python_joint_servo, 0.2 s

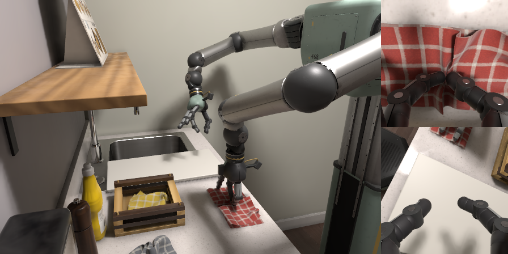R joints 68 73 -84 104 -56 21 91, 465 -279 1073, 2 60 -80, 86 40 32, 32, tips 0 -26 145, 23 102 129, 0 24 146, -23 100 132. L joints 74 12 -109 89 -68 -15 74, 446 27 929, 0 2 -100, 4 100 2, 0, tips 0 11 143, 23 -90 139, 0 -6 145, -23 -90 139. Torso joints 938. Base. Camera 774 753 1465, -23 -91 -33, -97 25 -1
right.servo_j([1.179, 1.272, -1.471, 1.816, -0.985, 0.367, 1.594])
right.gripper.move(0.032)
right.move_thumb(0.000, -0.026, 0.145)
right.move_index(0.023, 0.102, 0.129)
right.move_middle(0.000, 0.024, 0.146)
right.move_ring(-0.023, 0.100, 0.132)
left.servo_j([1.298, 0.214, -1.901, 1.557, -1.191, -0.266, 1.300])
left.gripper.move(0.000)
left.move_thumb(0.000, 0.011, 0.143)
left.move_index(0.023, -0.090, 0.139)
left.move_middle(0.000, -0.006, 0.145)
left.move_ring(-0.023, -0.090, 0.139)
torso.move(0.938)
base.move(0.000, 0.000, 0.000)

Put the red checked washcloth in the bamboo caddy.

right.move_ring(-0.023, 0.104, 0.128)
left.servo_j([1.301, 0.217, -1.899, 1.563, -1.197, -0.265, 1.304])
left.move_thumb(0.000, -0.013, 0.130)
left.move_index(0.023, -0.088, 0.141)
left.move_middle(0.000, 0.029, 0.119)
left.move_ring(-0.023, -0.085, 0.142)
